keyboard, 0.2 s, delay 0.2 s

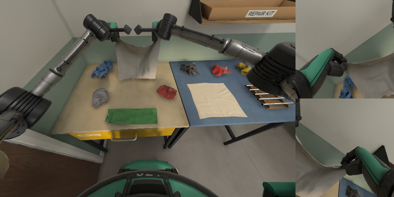R 39 240 597, -3 86 50, -6 -50 86, 0, tips 15 49 120, 22 55 125, 4 55 125, -13 50 122, -28 52 109. L -170 240 588, -2 87 50, 4 50 -87, 0, tips 15 -49 120, 21 -58 125, 4 -53 123, -12 -52 122, -28 -54 109. Base. Head 0 46. Camera 1301, 0 79 61, 100 0 0

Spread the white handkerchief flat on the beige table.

-
